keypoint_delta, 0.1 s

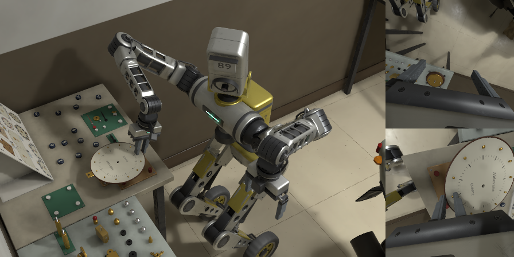R -185 1388 1281, -22 97 -14, -82 -26 -51, 19. L 206 1135 859, 0 100 0, 62 0 -78, 110. Base. Camera 1469, 1 70 71, 100 -1 0

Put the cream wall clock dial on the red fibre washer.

R520501513486495490516505509 L500500500 B500500500
